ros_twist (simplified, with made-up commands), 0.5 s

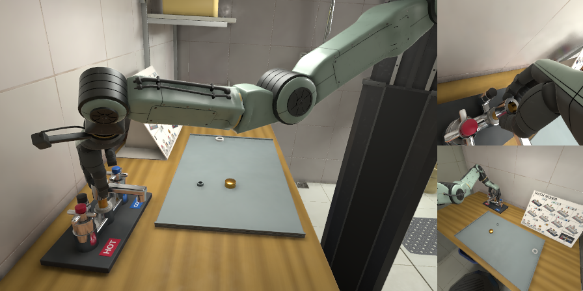R 700 -390 114, -4 1 -100, -22 -98 0, 25, tips 18 33 148, 30 77 150, 7 77 150, -14 51 67. Base. Camera 896 143 456, -67 -62 -41, -69 72 5

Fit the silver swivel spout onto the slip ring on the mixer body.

twist: {linear: {x: -0.001, y: 0.001, z: -0.036}, angular: {x: 0.00, y: 0.00, z: 0.00}}
gripper: {position: 0.011}
thumb: {thumb_x: 0.000, thumb_y: 0.000, thumb_z: 0.000}
index: {index_x: 0.000, index_y: 0.000, index_z: 0.000}
middle: {middle_x: 0.000, middle_y: 0.000, middle_z: 0.000}
ring: {ring_x: 0.000, ring_y: 0.000, ring_z: 0.000}
cmd_vel: {linear: {x: 0.000, y: 0.000}, angular: {z: 0.000}}
